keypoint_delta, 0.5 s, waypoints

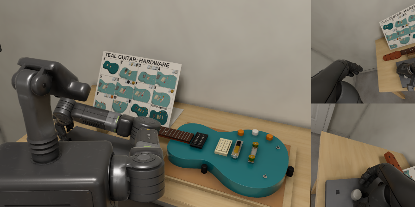R -400 782 1051, 0 100 0, -47 0 88, 36, tips 15 22 124, 24 72 125, 6 73 125, -10 40 66, -21 39 59. L -529 357 921, 1 100 1, -1 1 -100, 96, tips 15 12 123, 21 -106 124, 4 -106 125, -13 -107 122, -28 -104 102. Base. Camera 817, -1 51 86, 100 2 0

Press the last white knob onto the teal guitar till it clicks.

R501505500501500497496500504t500500500i500499500m500500500r500500500l500500500 L500500500501500500501500500 B500500500
